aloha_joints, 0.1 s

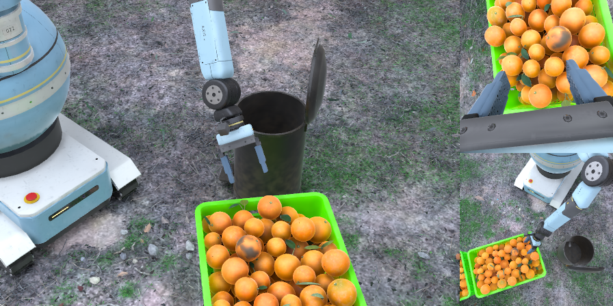R joints -54 90 -35 87 38 -10 -113, 850 238 432, 62 -24 -75, -64 -71 -30, 82. Camera 1530 -606 1435, -50 57 -65, 75 66 0
[-0.940, 1.574, -0.603, 1.525, 0.672, -0.170, -1.979, 0.87]

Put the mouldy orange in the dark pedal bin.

[-0.943, 1.669, -0.651, 1.481, 0.686, -0.149, -1.965, 0.87]
